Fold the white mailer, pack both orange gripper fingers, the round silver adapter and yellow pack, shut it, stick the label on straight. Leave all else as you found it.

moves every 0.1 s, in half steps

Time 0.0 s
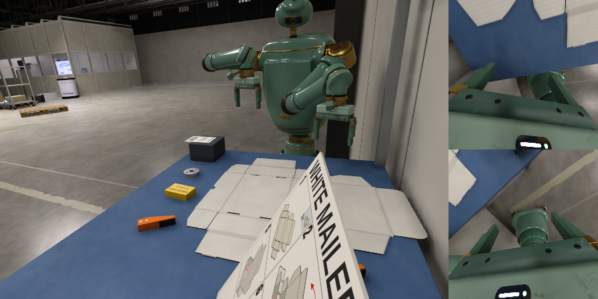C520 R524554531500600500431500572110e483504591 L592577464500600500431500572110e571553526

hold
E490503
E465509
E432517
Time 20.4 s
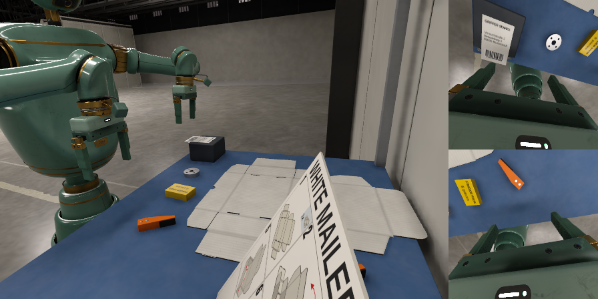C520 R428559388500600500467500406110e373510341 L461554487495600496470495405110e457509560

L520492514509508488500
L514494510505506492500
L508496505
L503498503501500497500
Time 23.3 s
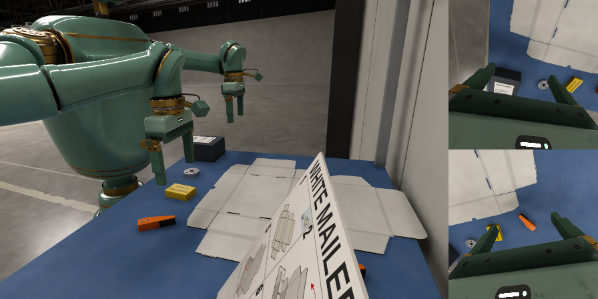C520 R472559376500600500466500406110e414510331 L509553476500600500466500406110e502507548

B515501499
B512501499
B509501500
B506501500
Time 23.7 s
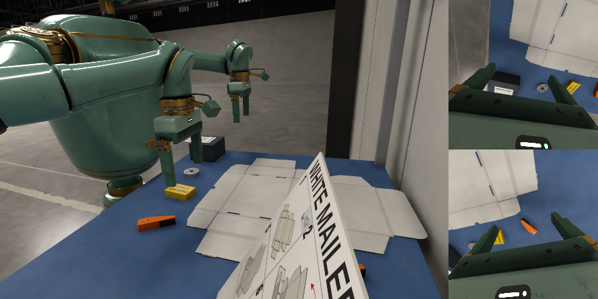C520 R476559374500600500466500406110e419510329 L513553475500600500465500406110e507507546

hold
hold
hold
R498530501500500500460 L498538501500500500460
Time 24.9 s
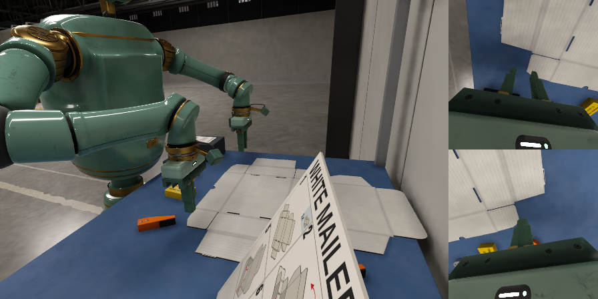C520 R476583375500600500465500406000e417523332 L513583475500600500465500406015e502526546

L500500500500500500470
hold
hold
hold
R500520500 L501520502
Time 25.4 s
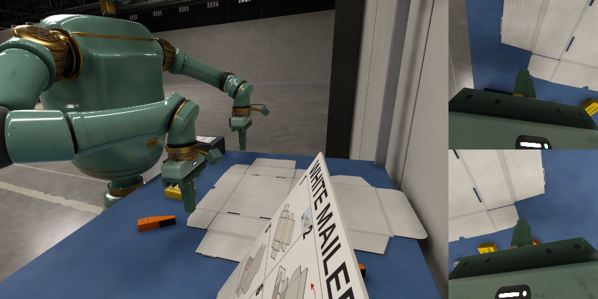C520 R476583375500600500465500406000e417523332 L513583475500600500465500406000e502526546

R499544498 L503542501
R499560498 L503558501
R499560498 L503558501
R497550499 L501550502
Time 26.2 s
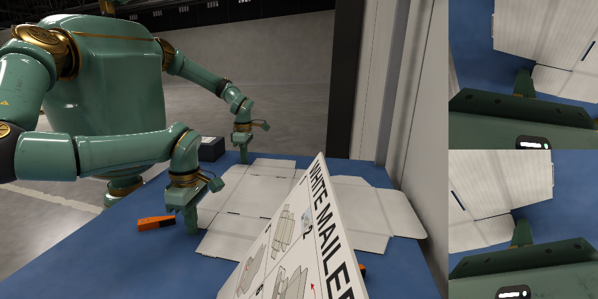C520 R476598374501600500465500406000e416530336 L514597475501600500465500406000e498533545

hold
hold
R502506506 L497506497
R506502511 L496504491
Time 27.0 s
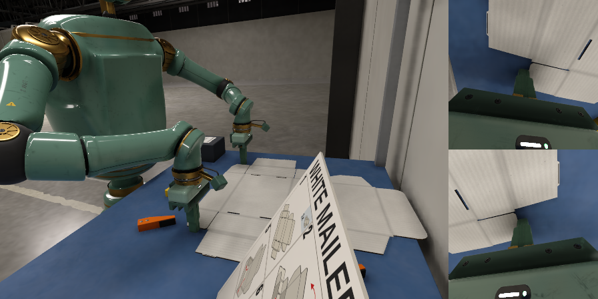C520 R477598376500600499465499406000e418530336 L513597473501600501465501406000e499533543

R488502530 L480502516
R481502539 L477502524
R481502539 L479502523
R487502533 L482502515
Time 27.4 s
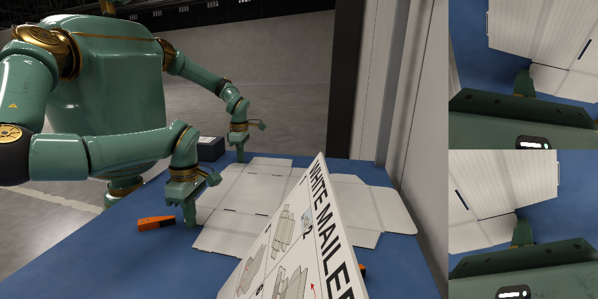C520 R474597381500600498465498407000e418531337 L511597478501600500465501406000e497532548

R493502522 L488502507
hold
hold
R502502510 L496502495
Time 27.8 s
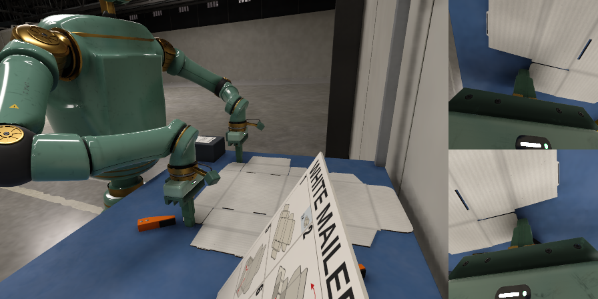C520 R473597382500600498465498406000e418532337 L510597479501600501465501406000e497532549

R503500507 L497500493
R505488507 L499488492
R504472509 L498472490
R505462513 L493462488
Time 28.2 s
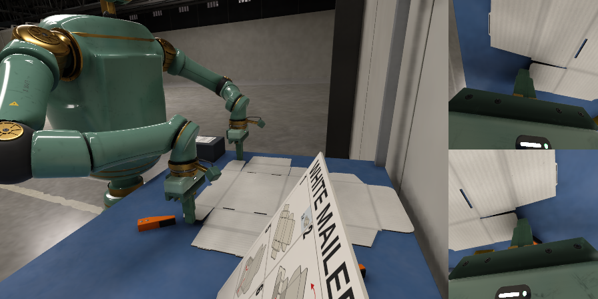C520 R474594382500600498465498406000e418530337 L510594478501600501465501406000e498531549

R504460516504500499500 L490460485
R506462521507500497500 L490462480494500502500
R505468519 L492468479493500503500
R501488508 L497488493496500501500
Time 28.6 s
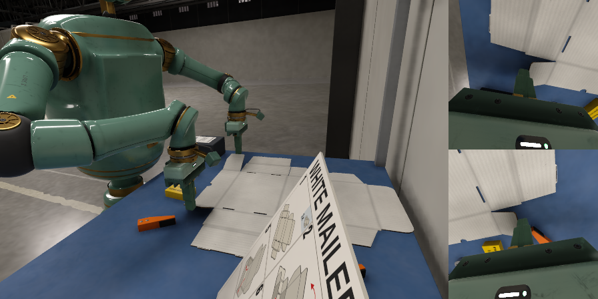C520 R474587385501600500465501406000e420527336 L509586476500600499465499406000e500528548

R495510491500500500500 L501510508500500500500
R492526479498500501500 L506526521
R491532478 L507530523500500500500
R493534488 L504534516
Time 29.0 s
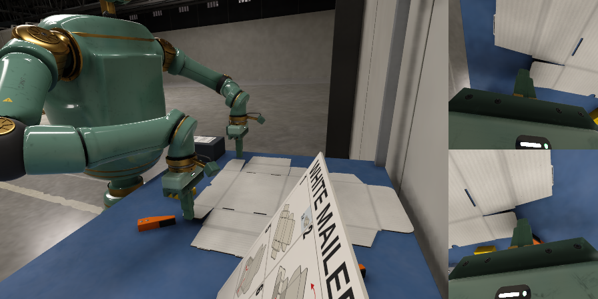C520 R473593381500600500465500406000e418528335 L510592480500600500465500406000e498529550

R497536497 L501536502
R501524504 L498524494
R503508507 L497506493
R501488508 L496490495
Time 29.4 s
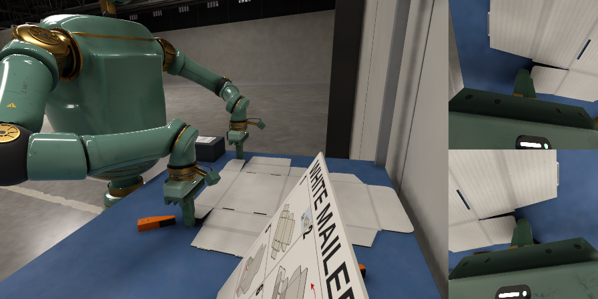C520 R473597382500600500465500406000e417531336 L510596479500600500465500406000e497531549

R501476508e504498500 L495476493
R505466513502500499500 L495466487498500501500
R508460521506500498500 L492460479494500502500
R512460532511500496500 L488460468489500504500
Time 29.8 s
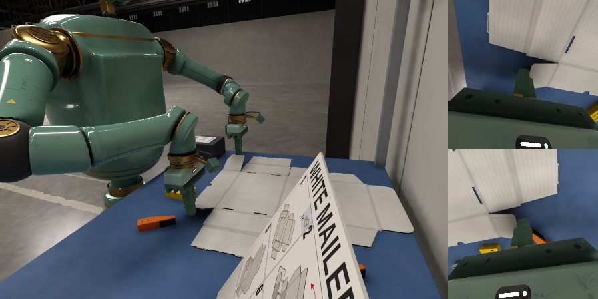C520 R474589385501600502465502406000e419529336 L509589476499600498465498406000e499529549

R516464543517500494500 L484464457483500506500
R519472557521500494500 L478472442479500508500
R526482569523500493500 L474484431478500510500e502522476
R527496567524500491500 L477494434478500509500
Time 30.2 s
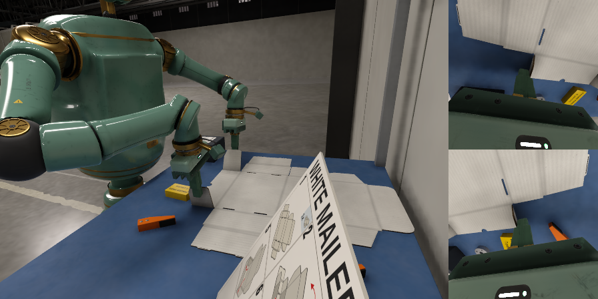C520 R478584395505599514465515407000e422530338 L505584466494599486465485408000e500530546

R523508560524500489500 L475506441476500509500
R518520553524500489500 L478520446475500507500
R516530547521500492500 L480532454479500508500
R513538540513500495500 L486538463487500505500
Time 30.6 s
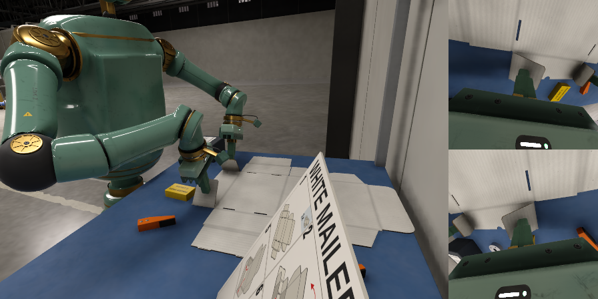C520 R483589407512594531467533412000e422536342 L501588453488594469467467412000e497537542

R511540528 L487540473
R506534517 L492534484
R502524510 L495524491
R500512504 L497514497
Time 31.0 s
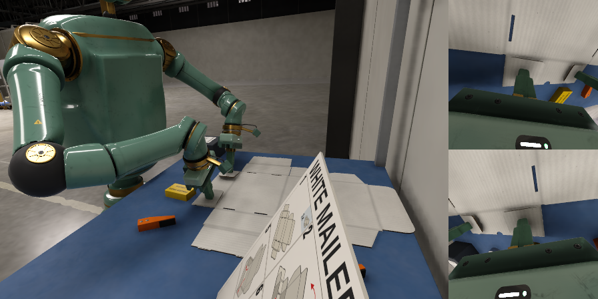C520 R484595411512594532467534412000e422541345 L499595450488594468467466412000e495541539

R498502501 L497502499
R497486497 L500486504
R496468489 L504468511
R494448472494500502500 L514448525506500498500
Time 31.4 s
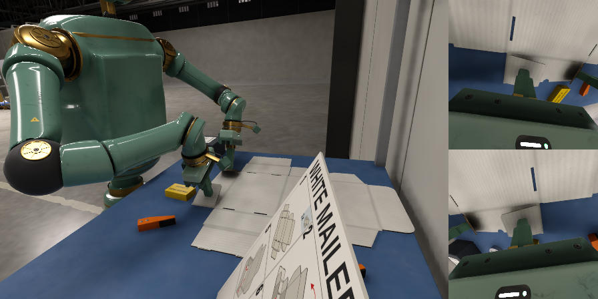C520 R484592409512594532467534412000e422539344 L500591451488594468467466412000e496540540

R493440460487500505500 L522440536513500495500
R494438445481500507500 L532438546519500493500
R494444434479500508500 L541444553521500492500
R499466419478500510500 L555468560522500491500
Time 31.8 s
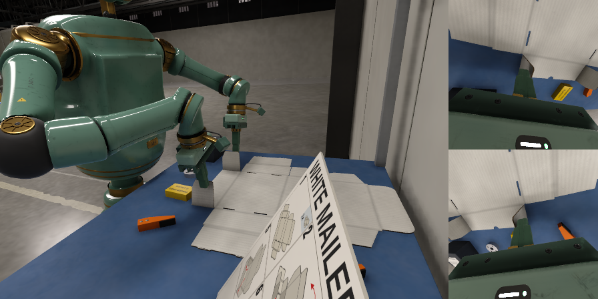C520 R482579397508598519466521408000e424529338 L507578462494598481465479408000e501530544

R505492406476500511500 L563492566525500493500
R507506401476500509500 L571506569527500492500
R509512400476500509500e493488492 L575510568524500491500
R515518404483500506500 L577518561517500494500
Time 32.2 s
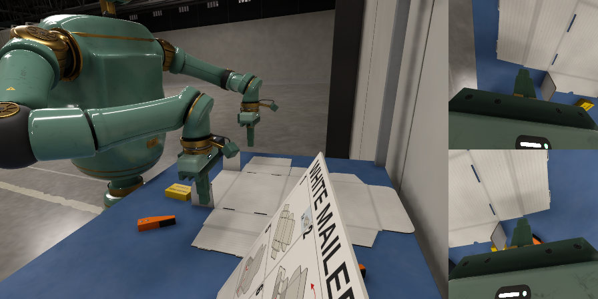C520 R485581376501600503465503406000e423524335 L523580476499600498465498406000e503523546

R523524408491500504500 L578524554e491506510
R527530406 L579530551504500499500
R528530410 L579532549
R522524428 L564526540
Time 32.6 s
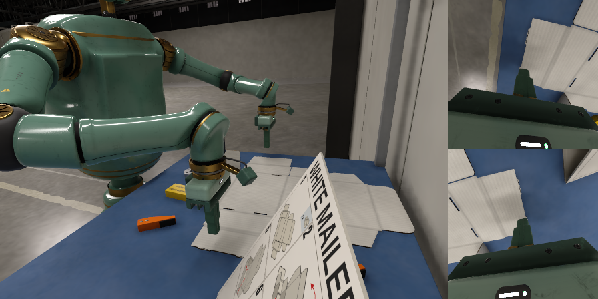C520 R490587357500600501465500406000e421524335 L539586486499600500465500406000e501525548

R515518449 L547518527
R507510474 L525508514
L508502503499500498500
R500498500
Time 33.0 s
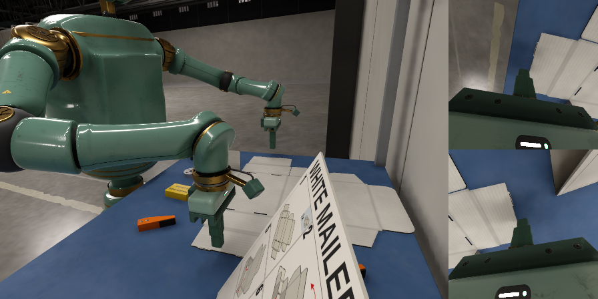C520 R492589352500600500465500406000e422525335 L544588489500600500465500406000e501525547

R500498500
R500504500 L500504500
R501526502 L500526500
R501548502 L501548497
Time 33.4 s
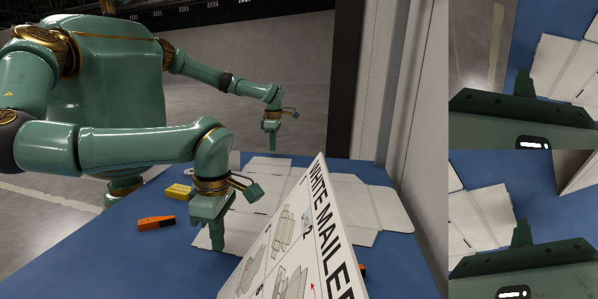C520 R492592352500600500465500406000e422526336 L544592489500600500465500406000e501526547

R501546502 L501546497
R501532502 L499530498
R502512506 L496512495
R502502510 L495504491
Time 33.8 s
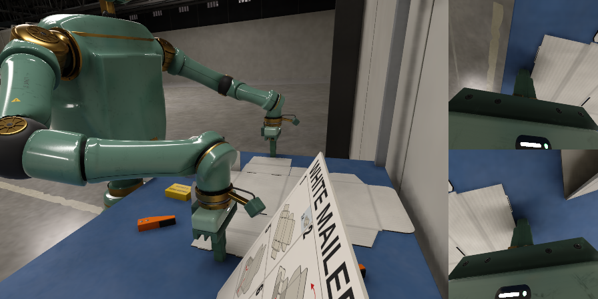C520 R492598353500600500465500406000e422529338 L544597488500600500465500406000e500530545

R504502516 L492502486
R506498517 L491500482
R505486513 L492486486
R504470509 L496470489
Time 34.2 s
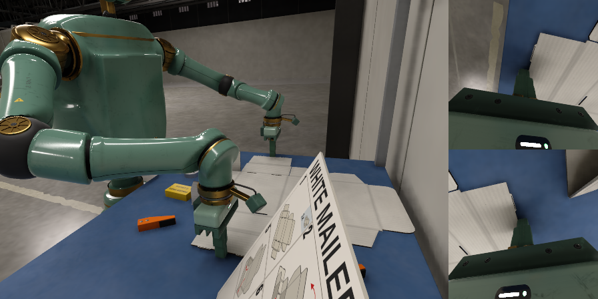C520 R493597354500600499465499406000e423529338 L543596487500600501465501406000e501530544

R506456515 L494458485
R507454519 L491454482
R509458524 L490458478
R509466522 L491466478
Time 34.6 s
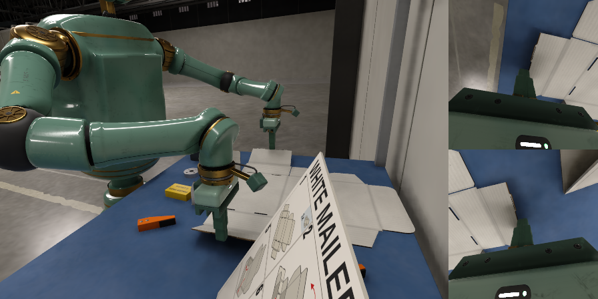C520 R494587357500600499465499406000e425525337 L542587484500600501465501406000e503526544

R504486509 L496486491
R495510491 L503510507
R490536478 L507538523
R491550476 L507552525
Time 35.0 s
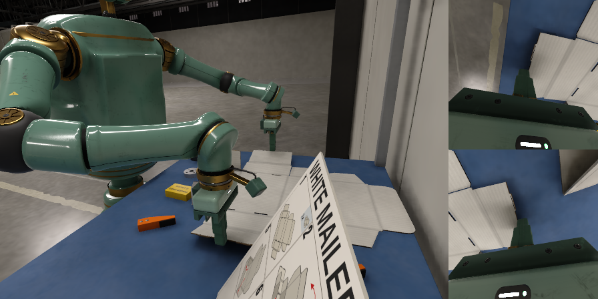C520 R493591354500600500465500406000e423526336 L543591487500600500465500406000e502526545

R494548483 L505548518
R496536495 L501534504
R500516506 L497516493
R504500511 L495502491
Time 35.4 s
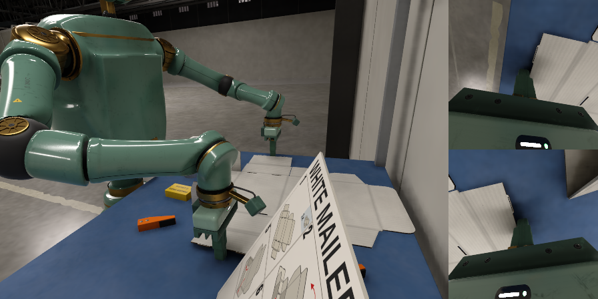C520 R493598353500600500465500406000e423529338 L544597487500600500465500406000e501530544

R504482511504500499500 L494484489496500501500
R502470512507500497500 L496468489491500504500
R504460516519500493500 L494460483481500507500
R508458521528500489500 L492458479472500511500
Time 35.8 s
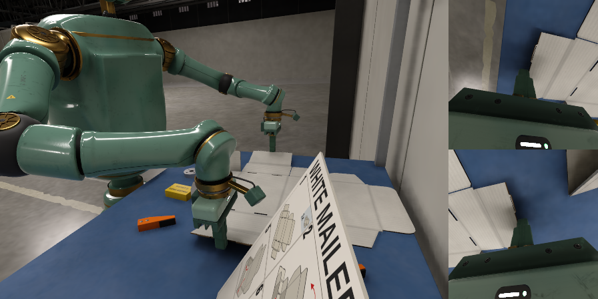C520 R494591356503600509465509407000e422527336 L543591485496600491465491407000e501528546

R510462526534500487500 L488462475466500513500
R512468532536500487500 L489466470464500513500
R514474537532500488500 L486472463468500512500
R515480539526500490500 L484480459474500510500
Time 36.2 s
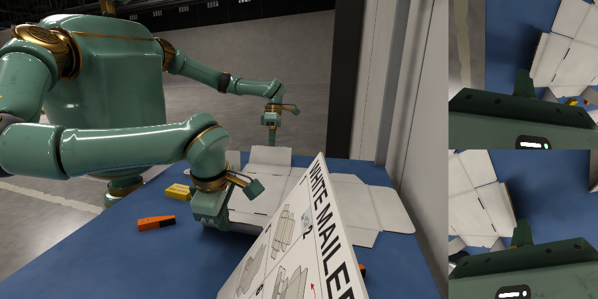C520 R496585362511595531467533411000e418527335 L541584479488595470466468411000e499527550

R511488530 L488488468483500506500
R505496513 L494498485496498501500
R492508486487500505500 L504510516514500492500
R483520461470500511500 L512520538530500489500
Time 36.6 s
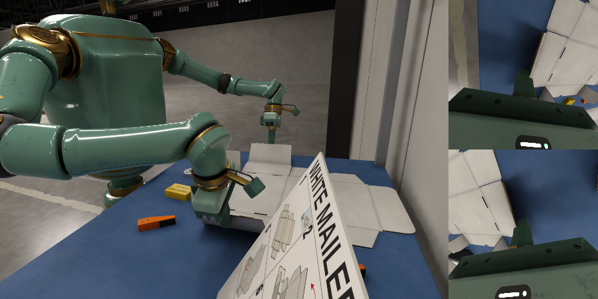C520 R496585362510595528467530411000e418527335 L540585479490596472466471411000e499528549

R483528451463500514500 L518526549536500487500
R490526450464500513500 L526526546536500487500
R515500460472502511500 L538500520530500489500
R544474475477502507500 L551472489522500491500
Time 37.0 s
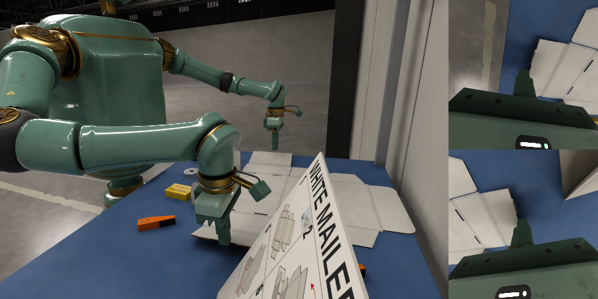C520 R497588353502600506465506407000e423526336 L547587485498600495465494406000e502526545

R570472497484500504500 L554472456513500495500
R581486516491500504500 L548488435507500497500
R587500531 L544500419505500496500
R585506538 L540506414
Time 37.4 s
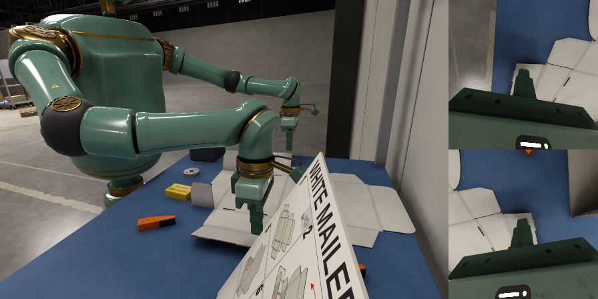C520 R514586357499600500464500407000e440524345 L557585471500600500465500406000e508524527

R568508534 L528506427
R550504526 L520504445
R527502515 L510502470
hold
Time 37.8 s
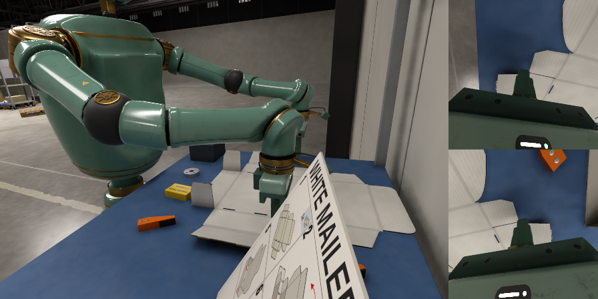C520 R523587361500600500464500407000e451524356 L561586462500600501465500406000e510524512

hold
hold
R499532498 L499532498
R499562496 L499562498
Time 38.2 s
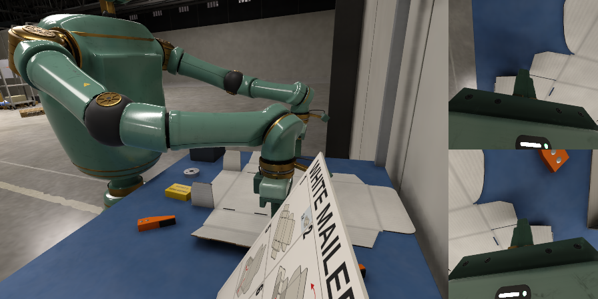C520 R523591361500600500464500407000e451524357 L561591461500600500465500406000e509525511

R499558496 L500558500
R500532500 L500532500
R500514506 L496514495
R502504512 L494504489
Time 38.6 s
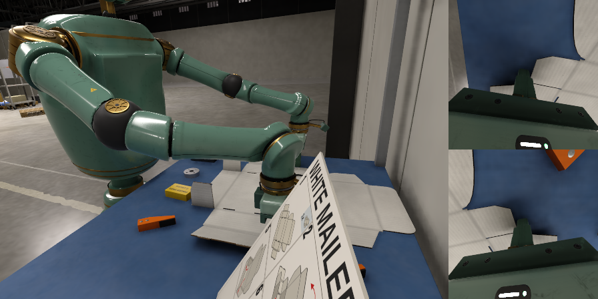C520 R523598361500600500464500407000e452528360 L561597461501600500465501406000e508527507

R505502513 L492502484
R505498513 L492500484
R504486511 L493488488
R504472509 L496474491
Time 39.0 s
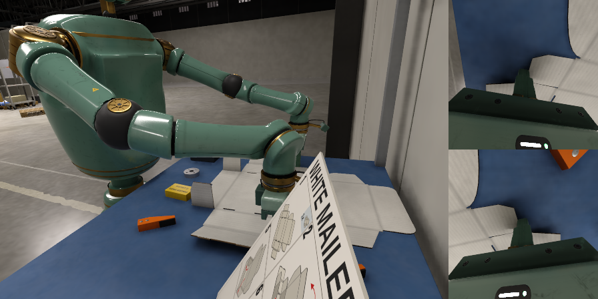C520 R524596363500600499464499407000e453527361 L561596459501600501465501406000e508527507

R503462514 L495462487
R505460518 L492458484496502501500
R508462521506500498500 L492460479494502502500
R508466521507498497500 L492468479493500503500
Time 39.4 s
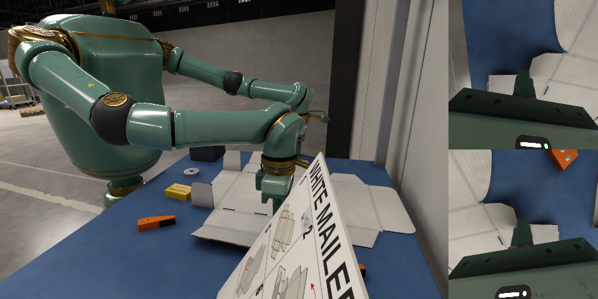C520 R524588365500600500464500407000e453525359 L560587457500600500465500406000e509525508

R503486507504498499500 L497488493496500501500
R497510493498500501500 L502510510500500500500
R492526479 L506526521502500499500
R490532478 L509532524
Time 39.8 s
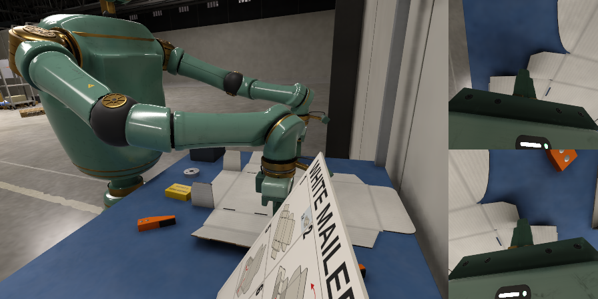C520 R524591363500600500465500406000e452525358 L561590459500600500465500406000e509525509

R492536486 L506536515
R499534496 L499534503
R501522504 L496522495
R501508508 L497508493
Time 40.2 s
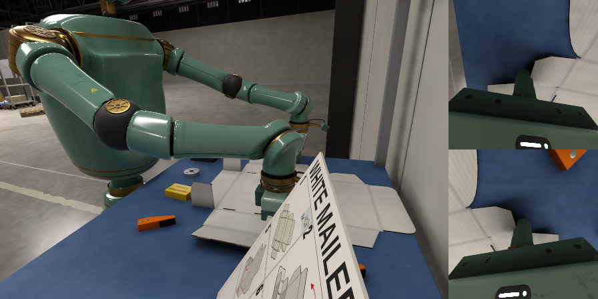C520 R524597362500600500465500406000e452528360 L561596460500600500465500406000e508528507

R501490508 L497490493
R501476508 L495476493
R505464513502500499500 L494464489498500501500
R508458521506500498500 L492458479494500502500
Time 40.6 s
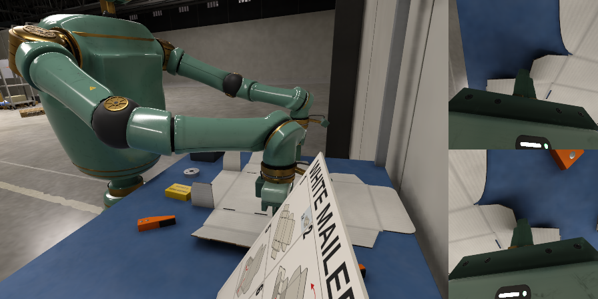C520 R524591364500600501465501406000e452526359 L560591458500600499465499406000e508527508

R512458532511500496500 L488458468489500504500
R516464541517500494500 L483464460485500506500
R521472556521500492500 L477472445479500508500
R526482567522500491500 L473484433478500510500
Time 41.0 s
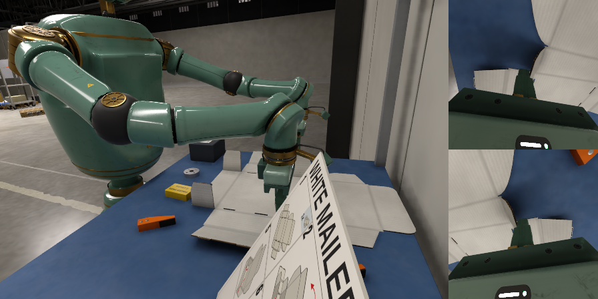C520 R528584374505599512465513407000e453525359 L556584448496599487465487407000e509525508

R526496567522500491500 L475498435478500510500
R521508561524500491500 L477508438476500509500
R519522555524500491500 L478520446477500507500
R518530547520500490500 L480530454479500506500
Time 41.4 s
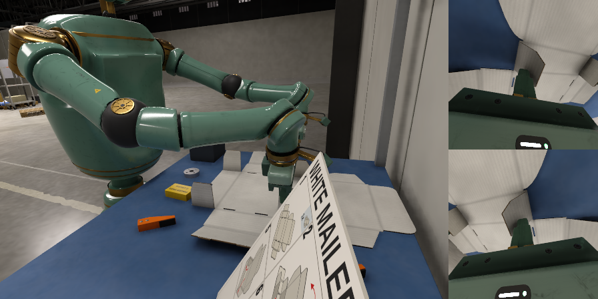C520 R532587386511595529466531411000e454528363 L552586436490595472466470411000e507527503

R514538537 L484538463487500505500
R510540526504500499500 L490540474
R505534519 L492534484
R502524510 L495524491
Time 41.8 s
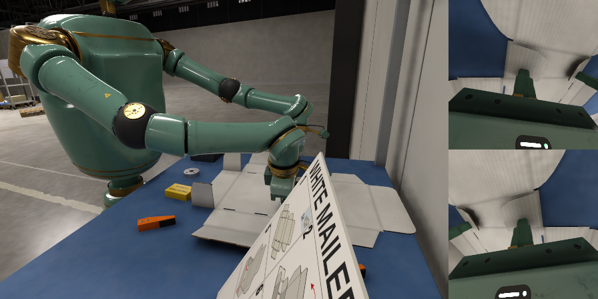C520 R534594391512594532467534412000e456530370 L550594431488594468467466412000e504530498

R501512504 L497512497
R498502501 L497502499
R499486496 L501486504
R497472493 L503472507
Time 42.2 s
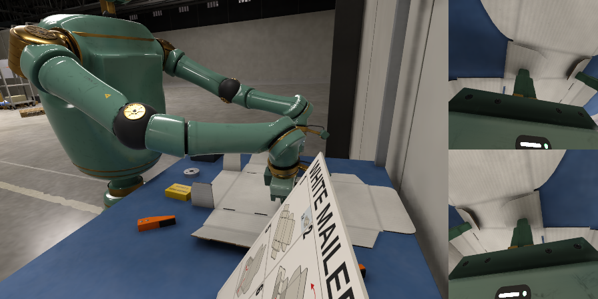C520 R534593391512594532467534412000e456531370 L550593431488594468467466412000e504531498

R497474493 L503474507
R497488497
hold
hold
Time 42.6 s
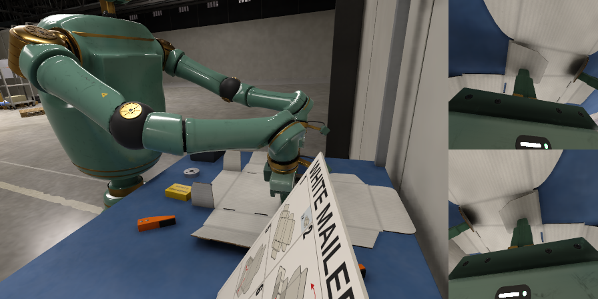C520 R534591390512594532467534412000e456530368 L550591432488594468467466412000e505530499

R497494499 L499494503500502500500
R495466487495492498500 L503464514501508497500
R489434476490482497540 L508434527502518493540e521476539
R475420473486472497540e489468453 L502424529500528489540
